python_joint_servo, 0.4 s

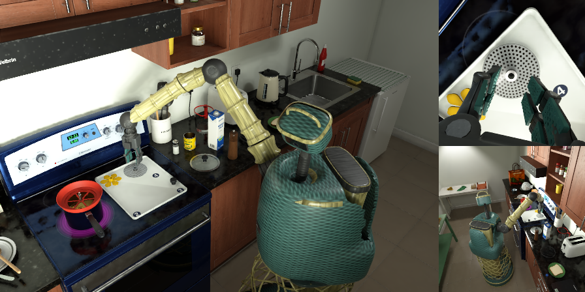R joints 152 33 -8 94 -31 -55 112, 709 -566 79, 0 0 -100, -89 45 0, 46. Torso joints 563. Base. Camera 581 1020 1224, -16 -81 -57, -98 18 2
arm.servo_j([2.660, 0.580, -0.136, 1.645, -0.537, -0.955, 1.950])
arm.gripper.move(0.046)
torso.move(0.563)
base.move(0.000, 0.000, 0.000)

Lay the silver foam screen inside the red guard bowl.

arm.servo_j([2.646, 0.582, -0.138, 1.647, -0.537, -0.938, 1.948])
